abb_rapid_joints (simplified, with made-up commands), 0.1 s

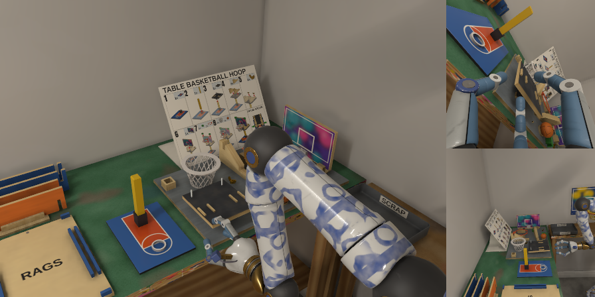R joints -5 69 2 133 3 -106 59, 550 42 894, 99 4 -10, 9 -86 50, 52, tips 0 -34 146, 29 17 147, -30 17 146. Torso joints 584. Base. Camera -142 467 1657, 72 -45 -53, -53 -85 1
MoveAbsJ [-4.9,68.6,2.1,132.9,3.4,-106.0,59.2], v10, fine, tool0;
g_MoveTo 51.5;
Set_thumb [0.0,-33.6,146.3];
Set_index [29.0,16.9,147.1];
Set_middle [-29.7,16.8,146.2];
Set_torso [583.6];
Set_base [0.0,0.0,0.0];

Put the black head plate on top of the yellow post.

MoveAbsJ [-1.3,70.1,-4.5,129.1,-2.9,-103.1,63.0], v400, fine, tool0;
g_MoveTo 51.3;
Set_thumb [0.0,-32.9,145.8];
Set_index [29.1,17.0,147.3];
Set_middle [-30.0,16.9,146.3];
Set_base [0.2,0.1,0.0];
